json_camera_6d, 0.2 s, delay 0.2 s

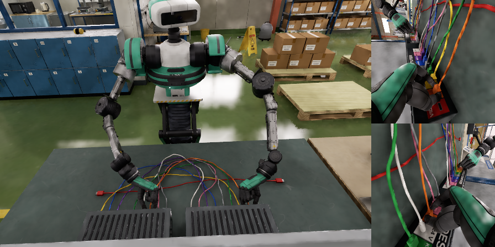R -144 344 807, 8 98 -18, 98 -4 22, 6, tips 20 33 124, 15 62 126, 7 45 63, -10 43 56, -22 42 51. L 253 333 803, 0 99 -13, 100 -1 -5, 7, tips 18 -31 124, 16 -60 124, 7 -45 63, -10 -43 56, -22 -42 51. Base. Camera 795, -3 -81 -59
{"right": {"position": [-0.144, 0.344, 0.807], "rotation": [-0.207, 0.190, 0.960, 0.975, -0.038, 0.217], "gripper": 0.006, "thumb": [0.020, 0.033, 0.124], "index": [0.015, 0.062, 0.126], "middle": [0.007, 0.045, 0.063], "ring": [-0.010, 0.043, 0.056], "little": [-0.022, 0.042, 0.051]}, "left": {"position": [0.253, 0.333, 0.803], "rotation": [0.046, 0.132, 0.990, 0.999, -0.011, -0.045], "gripper": 0.007, "thumb": [0.018, -0.031, 0.124], "index": [0.016, -0.060, 0.124], "middle": [0.007, -0.045, 0.063], "ring": [-0.010, -0.043, 0.056], "little": [-0.022, -0.042, 0.051]}, "base": [0.000, 0.000, 0.000]}

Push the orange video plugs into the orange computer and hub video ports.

{"right": {"position": [-0.145, 0.346, 0.807], "rotation": [-0.207, 0.188, 0.960, 0.975, -0.037, 0.217], "gripper": 0.000, "thumb": [0.020, 0.068, 0.108], "index": [0.023, 0.024, 0.106], "middle": [0.007, 0.045, 0.063], "ring": [-0.010, 0.043, 0.056], "little": [-0.021, 0.042, 0.050]}, "left": {"position": [0.255, 0.341, 0.795], "rotation": [0.050, 0.134, 0.990, 0.999, -0.020, -0.048], "gripper": 0.000, "thumb": [0.020, -0.065, 0.108], "index": [0.022, -0.028, 0.108], "middle": [0.007, -0.045, 0.063], "ring": [-0.010, -0.043, 0.056], "little": [-0.022, -0.042, 0.051]}, "base": [0.000, 0.000, 0.000]}
